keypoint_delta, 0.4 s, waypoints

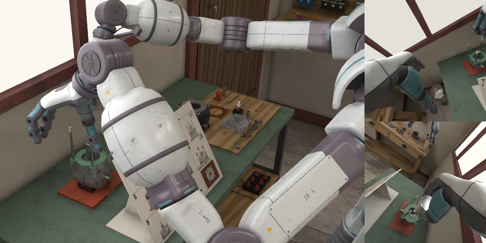R -239 690 1303, 1 100 0, -49 0 -87, 49, tips 20 23 153, 30 91 154, 6 93 154. L -240 599 909, 0 100 0, 95 0 -31, 119, tips 21 14 152, 30 -130 154, 6 -130 154. Base. Camera 1038, 2 51 86, 100 -3 0

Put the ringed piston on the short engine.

R472566480489501488503501514t501524496i499485497m500491498 L500500500500500500500500500 B500500500
